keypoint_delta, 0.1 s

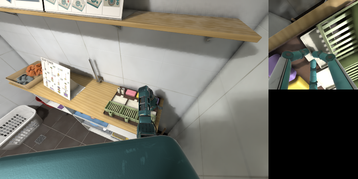R 127 731 412, -4 99 -10, -98 -6 -17, 18, tips 0 -23 153, 4 3 151, -21 12 152. Base. Head 83 49. Camera 1557, 0 75 66, 100 0 0

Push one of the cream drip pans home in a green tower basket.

R500500500505501501496500499t500498500i501500500m499500500 B500500500
